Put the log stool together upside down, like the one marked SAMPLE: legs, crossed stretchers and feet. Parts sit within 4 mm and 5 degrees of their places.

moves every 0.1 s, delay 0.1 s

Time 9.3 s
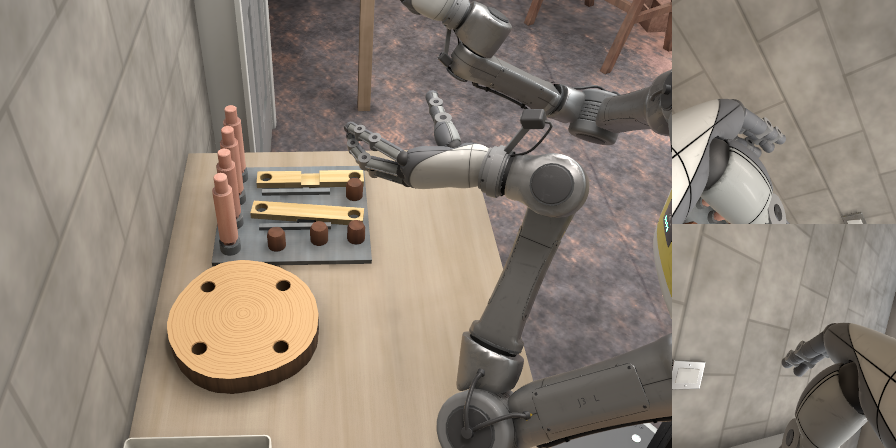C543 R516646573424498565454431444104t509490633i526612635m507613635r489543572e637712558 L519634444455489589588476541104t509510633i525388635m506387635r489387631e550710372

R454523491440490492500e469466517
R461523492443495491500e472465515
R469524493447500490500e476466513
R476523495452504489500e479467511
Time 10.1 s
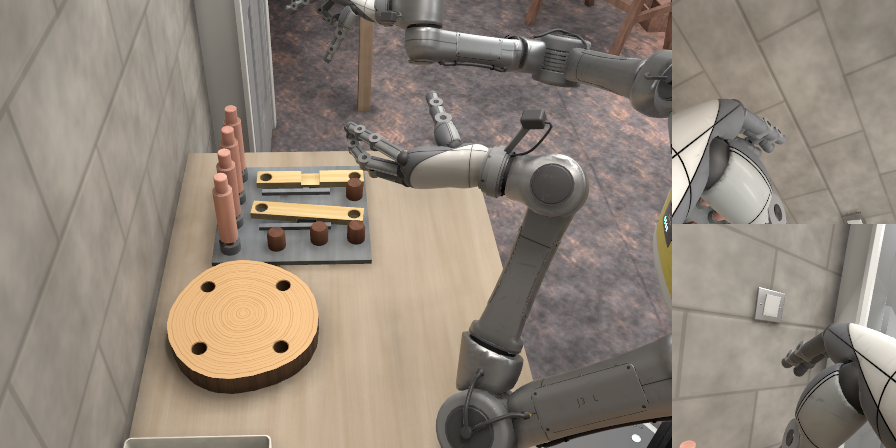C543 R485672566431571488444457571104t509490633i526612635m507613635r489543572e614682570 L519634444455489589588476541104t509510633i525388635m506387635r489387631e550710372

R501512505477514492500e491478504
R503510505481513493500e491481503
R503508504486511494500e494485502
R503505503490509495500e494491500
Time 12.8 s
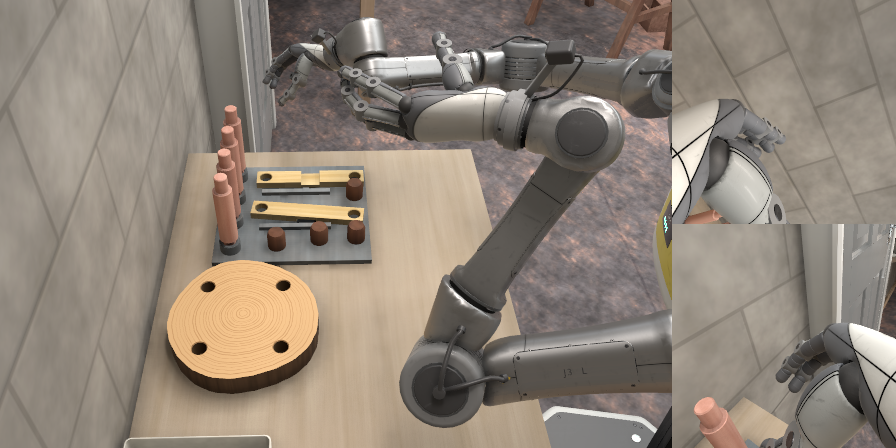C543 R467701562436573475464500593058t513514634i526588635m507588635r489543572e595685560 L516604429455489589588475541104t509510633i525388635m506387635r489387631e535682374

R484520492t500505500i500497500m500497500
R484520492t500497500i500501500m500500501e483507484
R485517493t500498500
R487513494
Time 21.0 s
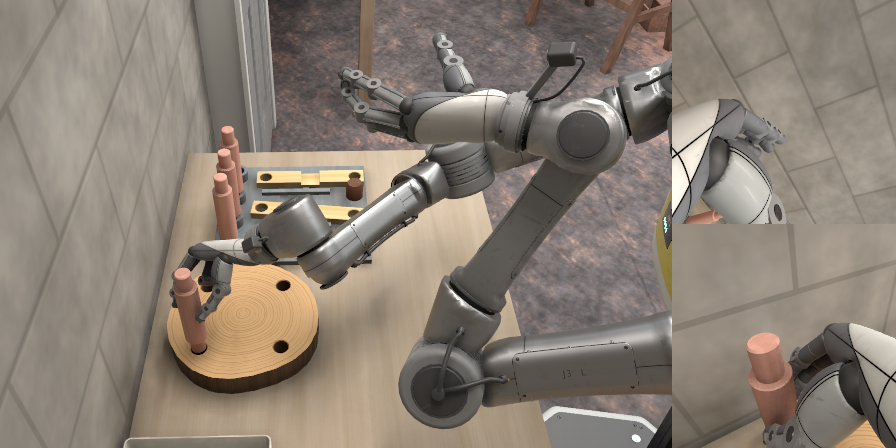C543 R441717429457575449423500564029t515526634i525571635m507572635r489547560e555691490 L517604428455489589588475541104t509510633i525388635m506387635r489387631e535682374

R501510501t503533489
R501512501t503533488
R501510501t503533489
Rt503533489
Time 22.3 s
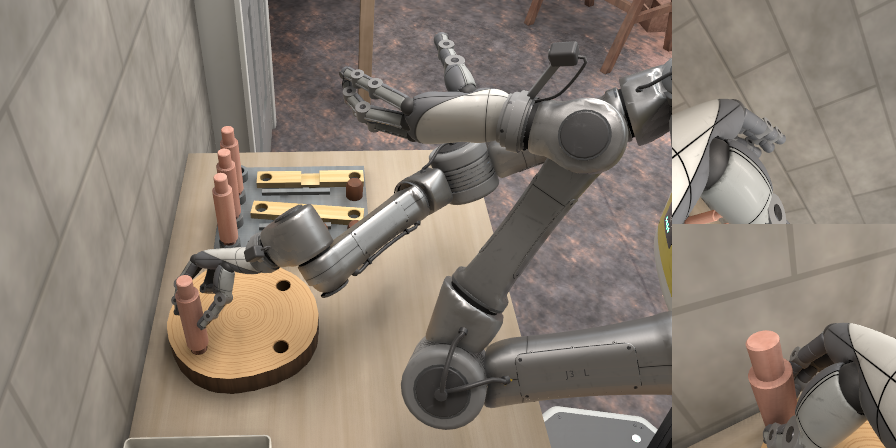C543 R441721429457574449423500564029t515527634i526571635m508573635r489547560e556693488 L517604428455489589588475541104t509510633i525388635m506387635r489387631e535683373

Rt504542482
Rt504542482
R500510501t504542482
R500514501t504542482
R501517501t504542482
R501517501t504542482
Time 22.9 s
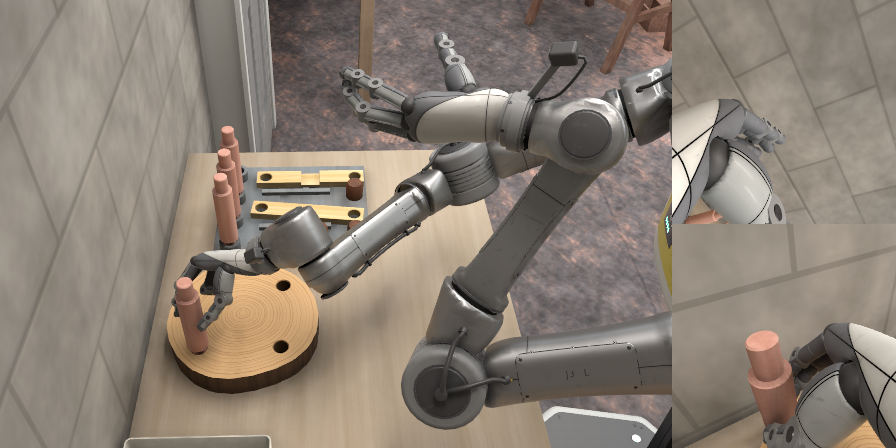C543 R441723429457574449423500564029t515527634i526571635m508573635r489547560e556693488 L517604428455489589588476541104t509510633i525388635m506387635r489387631e535683373

R500516501t505542482
R500514501t505542482
R501512501t505542482m498479491
Rt505542482
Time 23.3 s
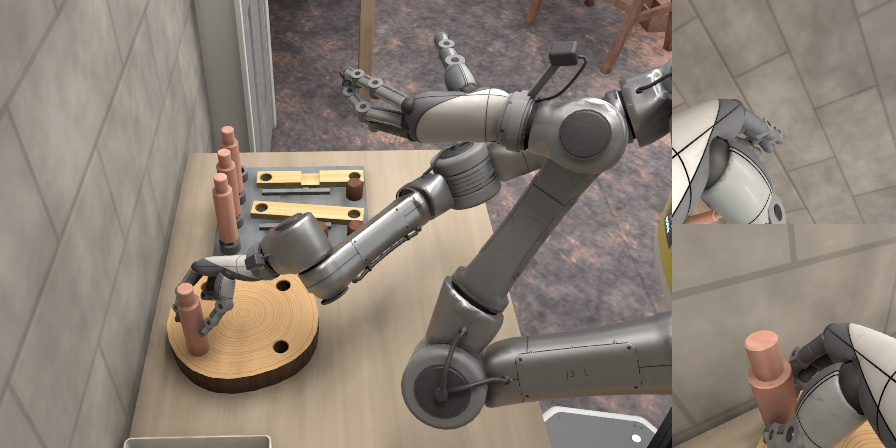C543 R441725429457574449423500564029t515527634i526571635m508572635r489547560e557695487 L517604428455489589588476541104t509510633i525388635m506387635r489387631e535683373

Rt505542482
Rt505542482
Rt505542482
R500509501t505542482
R501503501500500500500t505542482
R501500501t502525493i498488497m499488496e499498503
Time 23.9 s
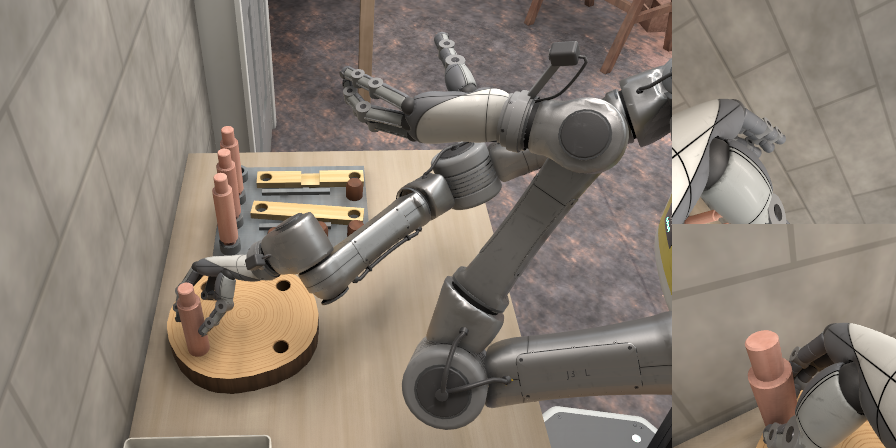C543 R441725429457574449423500564029t515527634i526571635m508573635r489547560e557695487 L517604428455489589588475541104t509510633i525388635m506387635r489387631e535683373

R502499502t500503500i500499500m500499500
Rt500500499i500501500m500501500
Rt500500499
R504495503i500501500m500501500
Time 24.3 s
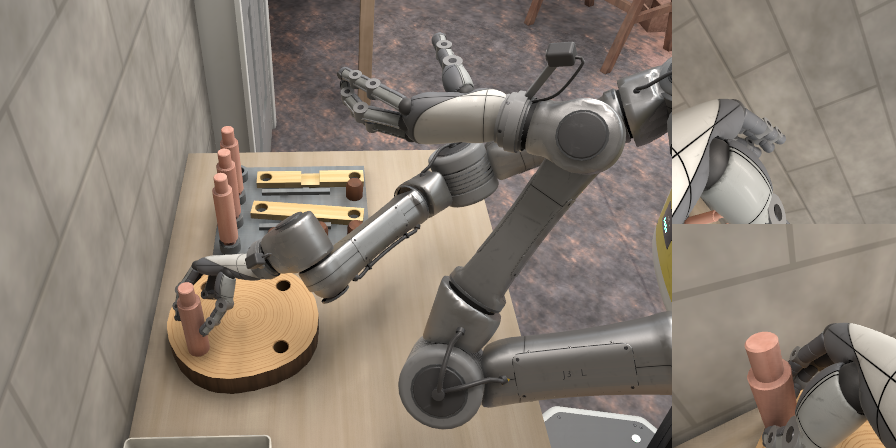C543 R441725429457574449423500564033t514525634i526573636m508574635r489547560e557694489 L516604428455489589588475541104t509510633i525388635m506387635r489387631e535682373

R508488508t500501500
R512481514t499497500i500504500m500504500
R514477519499501500500t499494500i499508499m500508500r500498505
R515475527500502500500t499491501i499510500m499510500
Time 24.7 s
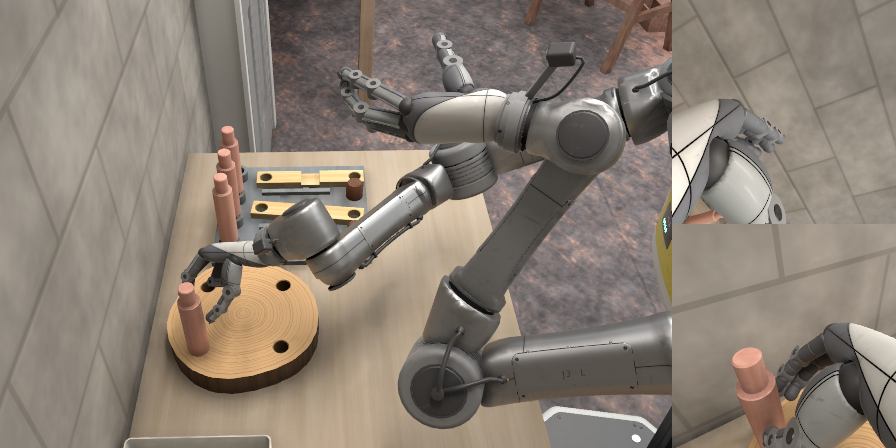C543 R444720434457574449423500564037t514523633i526576636m508577635r489547560e558695494 L517604428455489589588475541104t509510633i525388635m506387635r489387631e535682374

R515476538500503500500i500508500m499508500r500499506e506497535
R515480546500504500500i500504500m499504500r500499506e509497539
R516482550500505500500t500499500r500499505e512499538
R518484551500505500500r500499504e515501537
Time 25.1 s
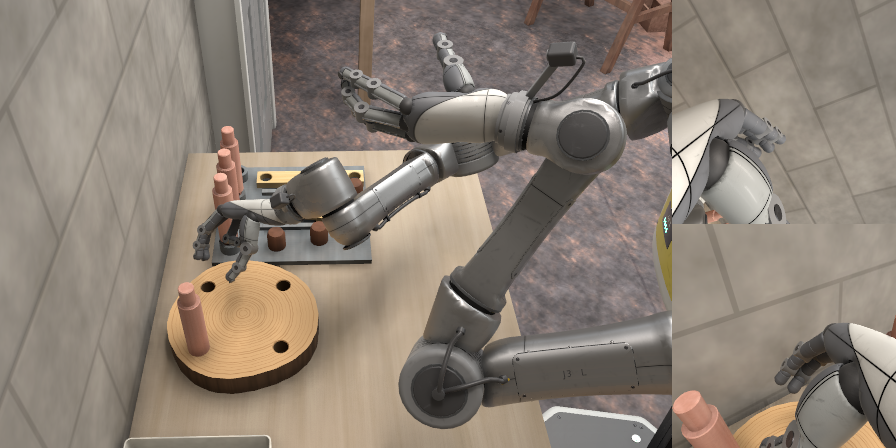C543 R451709454453574452428499569054t513516634i526586635m507586635r489544569e562695513 L517604429455489589588475541104t509510633i525388635m506387635r489387631e535682374

R519487551500505500500e517501536
R520489551500506500500e518500534
R520490550500506500500e519500533
R520491551500506499500e520499532
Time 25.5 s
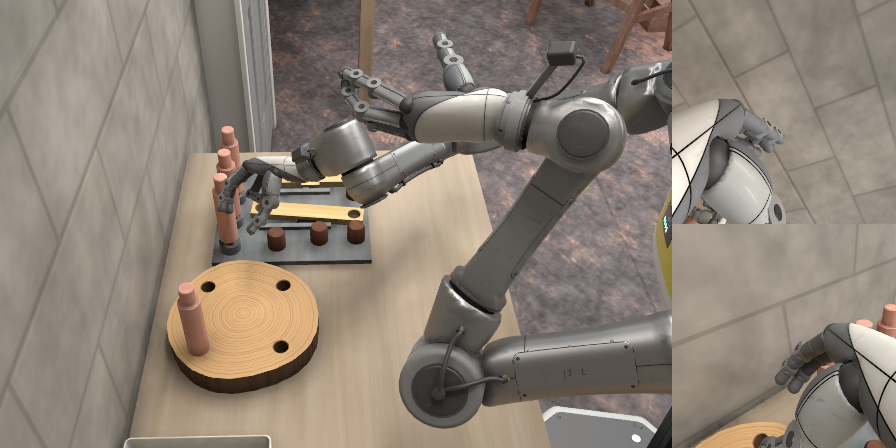C543 R458705474449574455433499575053t513516634i526586635m507586635r489544571e569695526 L517604429455489589588475541104t509510633i525388635m506387635r489387631e535682373

R518493552499507499500e521499530
R515495552500507500500e521498527
R513497553500506500500e521497526
R509499553500506500500e520496523
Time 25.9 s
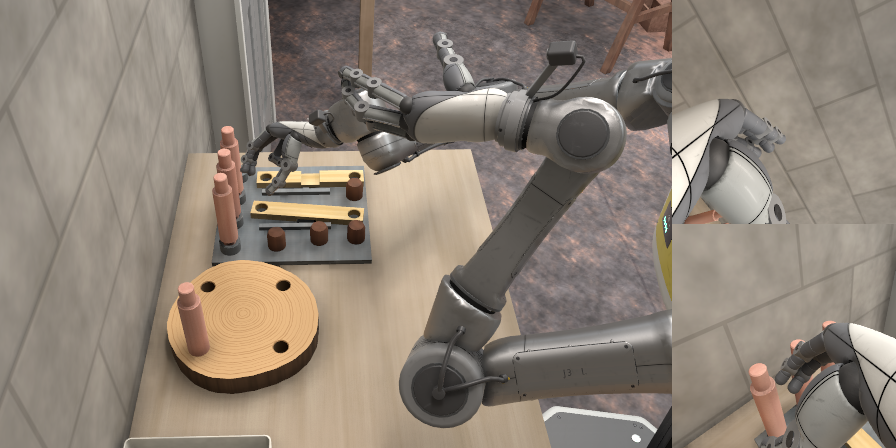C543 R465702497445573460441500581053t513516634i526586635m507586635r489544571e578695539 L517604429455489589588475541104t509510633i525388635m506387635r489387631e535682374

R504502553500507500500e517496519
R499505553500506500500e513495515
R493509552500506500500e509496510
R487512548501506500500e502497503
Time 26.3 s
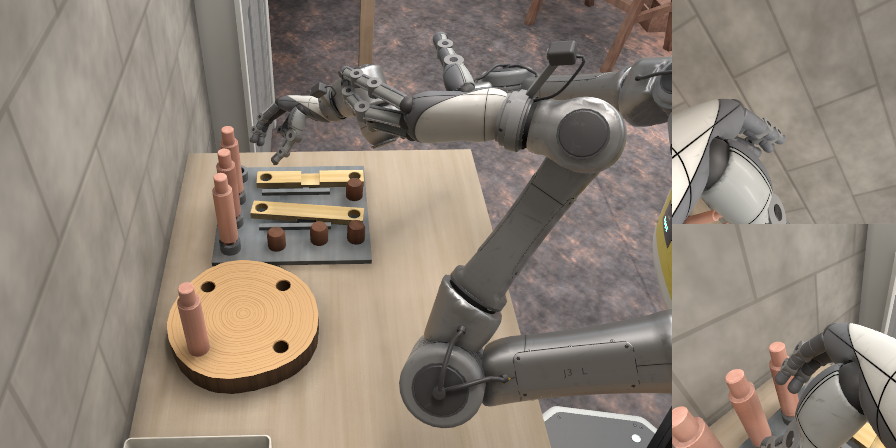C543 R465704521442573465448500586053t513516634i526586635m507586635r489544571e587693549 L517604429455489589588475541104t509510633i525388635m506387635r489387631e535682373

R481516543500505500500e494499496
R478518533500505501500e489501490
R480517517501504501500
R486512505
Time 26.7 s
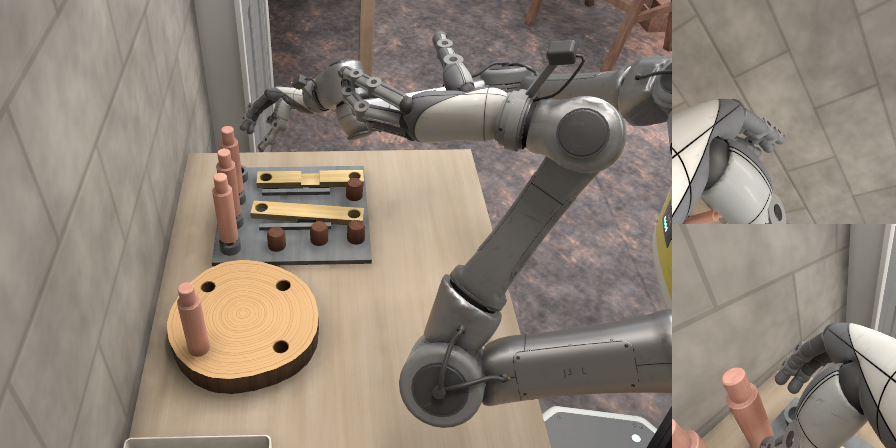C543 R457712538440573469455501589053t513516634i526586635m507586635r489544571e586692549 L517604429455489589588475541104t509510633i525388635m506387635r489387631e535682373

R494505500
R500500498
hold
hold
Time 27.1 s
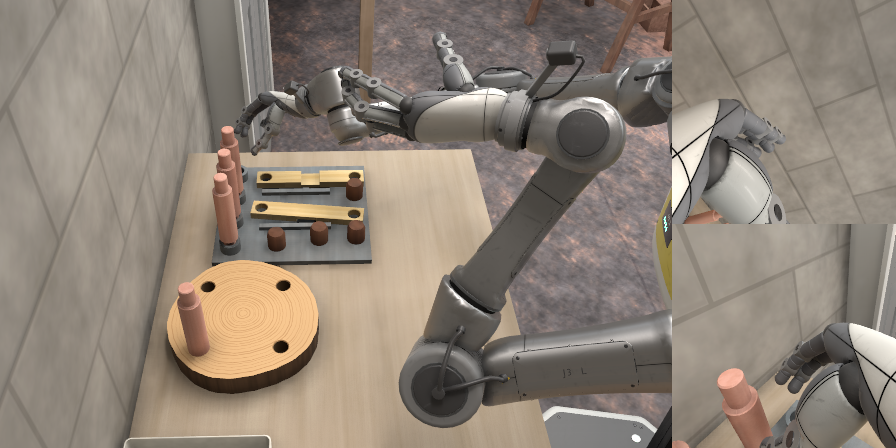C543 R454715539439573470456500590053t513516634i526586635m507586635r489544571e583693546 L517604429455489589588475541104t509510633i525388635m506387635r489387631e535682373

hold
hold
R500499497
hold
hold
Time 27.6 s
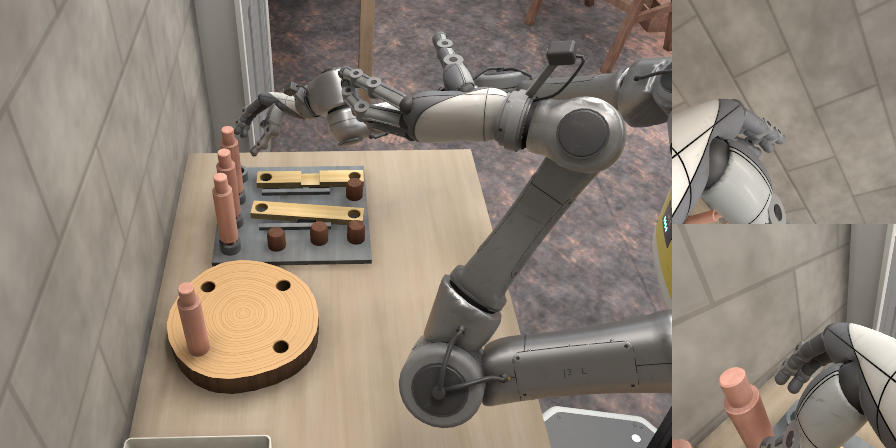C543 R454715539439573470456500590053t513516634i526586635m507586635r489544571e583693546 L517604429455489589588475541104t509510633i525388635m506387635r489387631e535682373

R500499498
R495505495
R490512493t500502500i500498500m500498500
R487516491t501505500i500495500m500495500
R486516492m500495500
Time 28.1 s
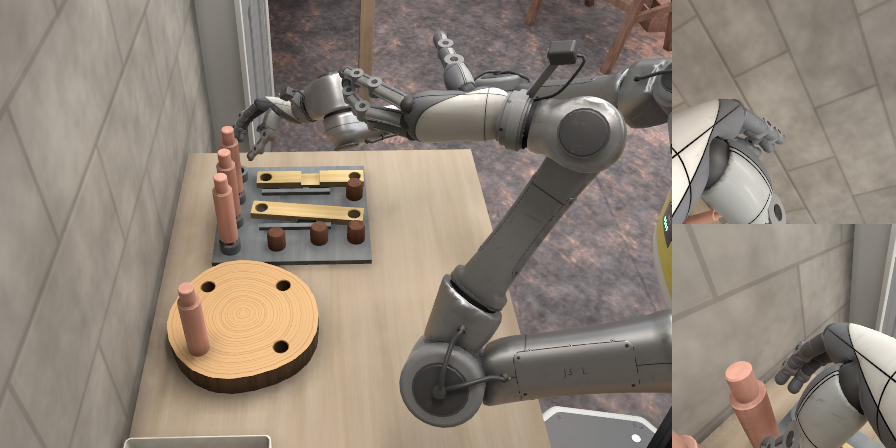C543 R450719537439573470456500590052t513517634i525585635m507585635r489544571e580695541 L517604429455489589588475541104t509510633i525388635m506387635r489387631e535682373

R487514492t501505500i500495500m500495500
R490511493t501504500i500495500m500495500
R496506496t501504500i500495500m500495500
Rt501504500i500495500m500495500
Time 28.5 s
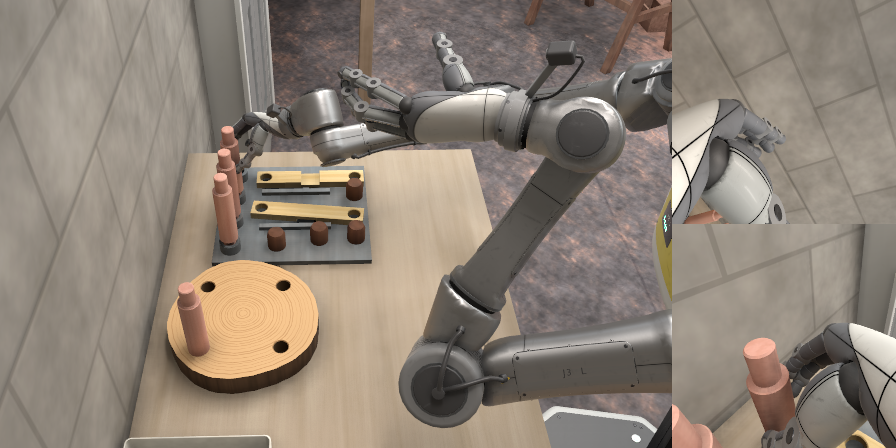C543 R445725534439573470455500590040t514522634i525579635m507579635r489544571e576696536 L517604429455489589588475541104t509510633i525388635m506387635r489387631e535682374

Rt501504500i500495500m500495500
Rt501504500i500495500m500495500
R501499499t500499500i500495500m500500499
Rt501507499i500497500m500497499
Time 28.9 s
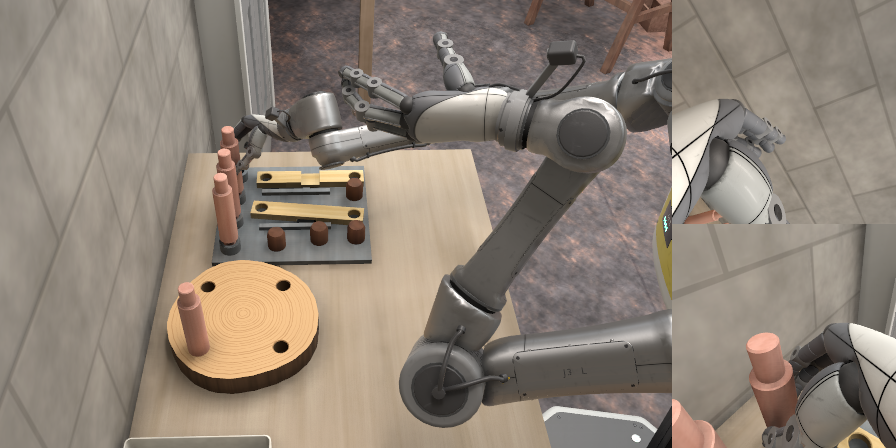C543 R445725534439573470456500590033t514525634i526573636m507574636r489544571e576696536 L517604429455489589588475541104t509510633i525388635m506387635r489387631e535682374

Rt502520495i499492498m500491497r500500498
Rt503533490i498487496m499485495r500500497
Rt504534488i498485495m499483494r500500497
Rt504534488i498483494m499482493r500500497
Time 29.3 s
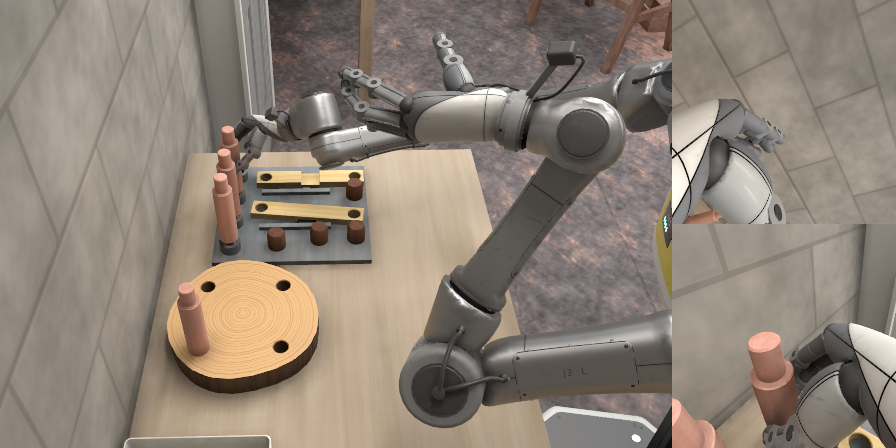C543 R445725534439573470456500590030t515527634i526572636m507574635r489544569e576696536 L517604429455489589588475541104t509510633i525388635m506387635r489387631e535682373

Rt503530490i498485495m500483494r500500497
Rt502524493i498488496m500486495r500500497
Rt502524493i498489497r500500497
R501498500t502524493m499487496r500501497
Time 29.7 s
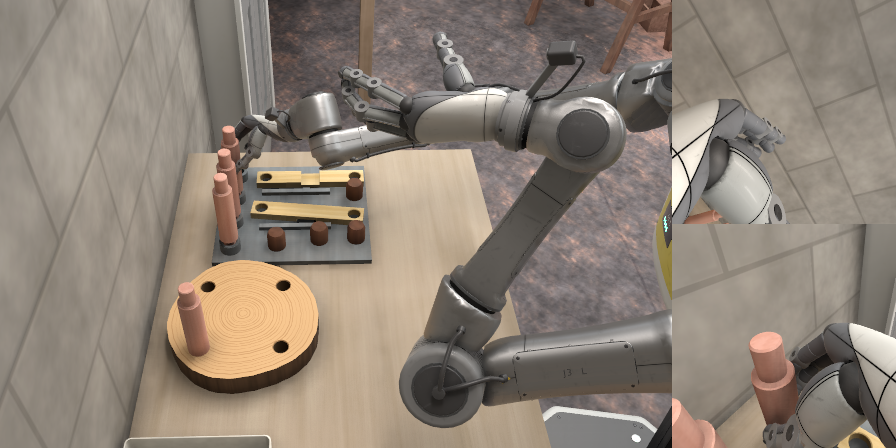C543 R445725534439573470456500590029t515527634i526571635m507574635r489544565e576696536 L517604429455489589588475541104t509510633i525388635m506387635r489387631e535682373

Rt502525493r500501497
Rt502524493r500501497
Rt502524493
Rt502524493r500501499
R502494499t502524493r499502499
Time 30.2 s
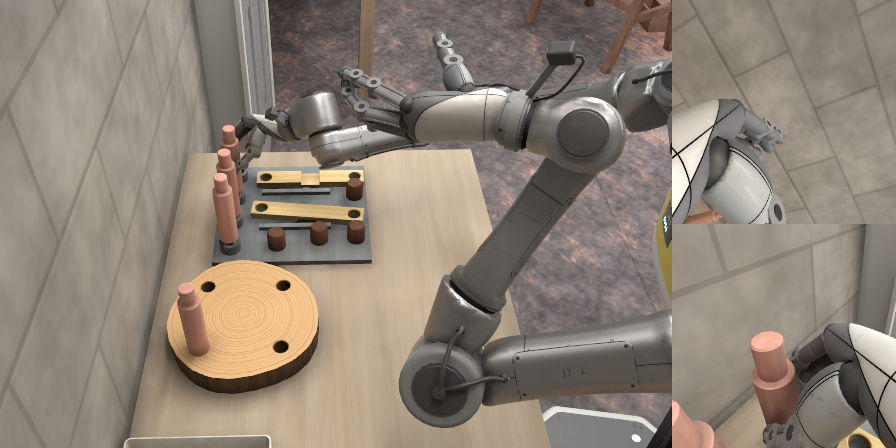C543 R445725534439573470456500590029t515527634i526571636m507574636r489545561e576696536 L517604429455489589588475541104t509510633i525388635m506387635r489387631e535682373

R502484499t502524493
R504479498t502524493e498490506
R508480496t502526492i498487496m500486495
R517483489500498500500t503529490i498486495m500484494
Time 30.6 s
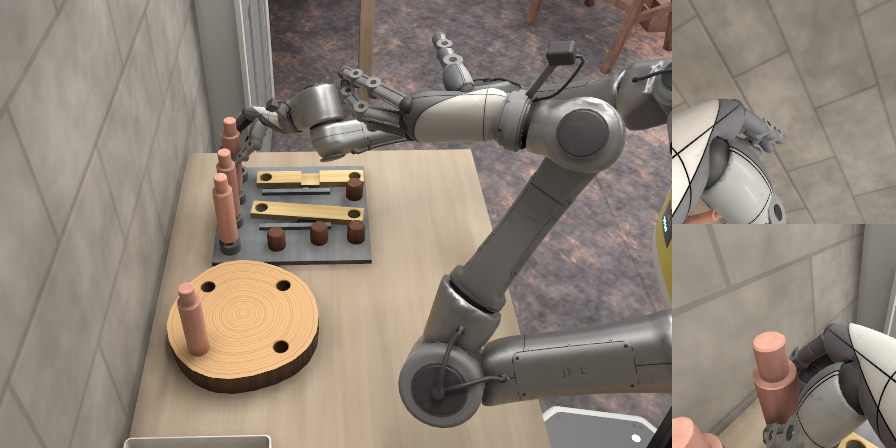C543 R446719534439573470456500590029t515527634i526571636m507574636r488547560e577693539 L517604429455489589588475541104t509510633i525388635m506387635r489387631e535682373

R528484481500497500500t503532489i497484495m499482493
R534484471500496500500t503534488i497484495
R532482462500494500500t503534488e513504510
R527482455500493499500t503534488e505501504
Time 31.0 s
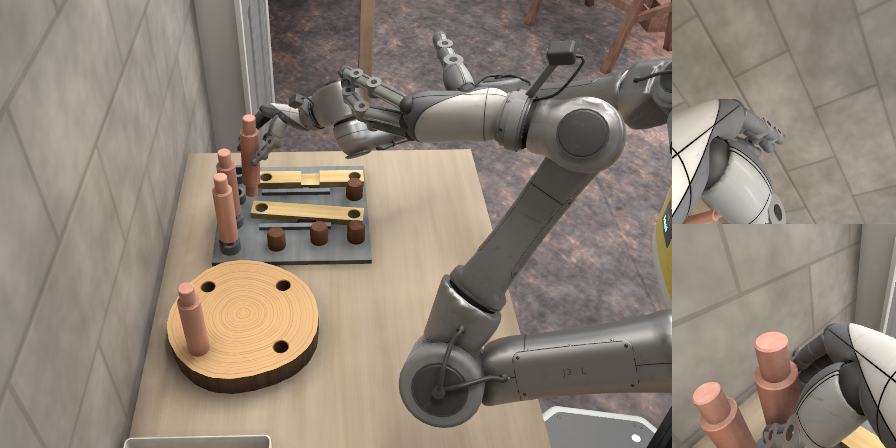C543 R458713524440573468452499588029t515527634i525571635m506573636r488547560e583696544 L517604429455489589588476541104t509510633i525388635m506387635r489387631e535682373

R521482451500493499500t503534488e497501497
R515482448500493500500t503534488e491501491
R511482447500493500500t503534488e486499487
R509483446500493499500t503534488e483498484
